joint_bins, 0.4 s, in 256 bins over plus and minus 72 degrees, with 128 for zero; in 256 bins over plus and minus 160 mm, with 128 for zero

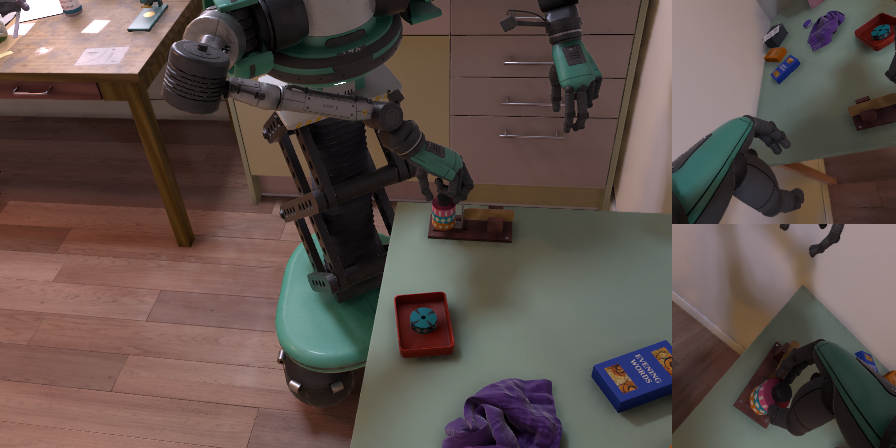R joints 116 30 -121 119 67 -32 42, 409 44 84, 1 -1 -100, 49 87 0, 35, tips 15 22 124, 24 71 126, 6 72 126, -10 40 66, -21 39 59. L joints 57 98 -47 133 78 -56 30, 426 300 180, 1 1 -100, -97 23 0, 54, tips 15 -12 124, 24 -81 126, 7 -81 125, -10 -40 66, -22 -39 60. Torso joints 235. Base. Camera 1336 -498 993, -70 24 -67, 41 91 -10

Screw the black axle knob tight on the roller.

109 134 147 112 187 117 24 92 128 128 128 128 128 128 128 128 128 128 128 128 128 128 128 128 128 128 128 128 128 128 144 128 128 128 128 128 128 128 128 128 128 128 128 128 128 128 128 128 128 128
